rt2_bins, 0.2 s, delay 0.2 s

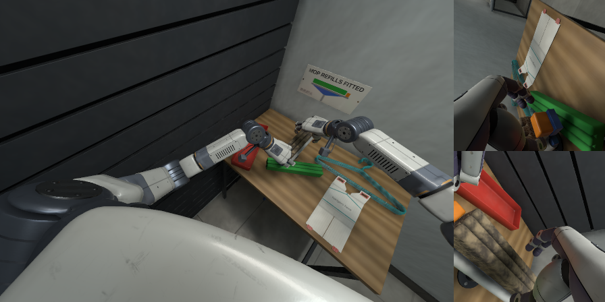R 681 -135 189, 41 -11 -90, 39 92 7, 69, tips 15 5 124, 24 89 125, 6 88 125, -10 41 66, -22 39 60. L 544 -55 150, 54 -23 -81, 39 92 0, 55, tips 15 -12 124, 23 -82 125, 6 -82 125, -10 -40 66, -22 -39 60. Base. Camera 118 28 707, 54 22 -81, 37 -93 0

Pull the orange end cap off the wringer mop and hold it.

0 128 128 128 128 128 128 72 128 128 128 128 128 128 128 128 128 128 128 128 128 128 128 134 125 122 128 128 128 109 128 128 128 128 128 128 128 128 128 128 128 128 128 128 128 128 128 128
